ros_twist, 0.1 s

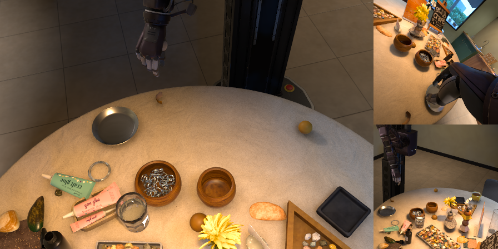R 279 -459 197, 0 0 -100, 84 -55 0, 13, tips 13 21 105, 13 56 106, 5 36 62, -9 33 55, -18 32 50. Camera 953 -529 904, -56 11 -82, 25 97 -4

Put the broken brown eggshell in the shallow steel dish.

twist: {linear: {x: -0.041, y: -0.009, z: -0.132}, angular: {x: 0.01, y: 0.00, z: -0.66}}
gripper: {position: 0.000}
thumb: {thumb_x: 0.010, thumb_y: 0.089, thumb_z: -0.020}
index: {index_x: 0.011, index_y: -0.082, index_z: -0.019}
middle: {middle_x: 0.011, middle_y: -0.001, middle_z: -0.020}
ring: {ring_x: 0.000, ring_y: 0.009, ring_z: -0.017}
little: {little_x: 0.005, little_y: 0.013, little_z: -0.026}
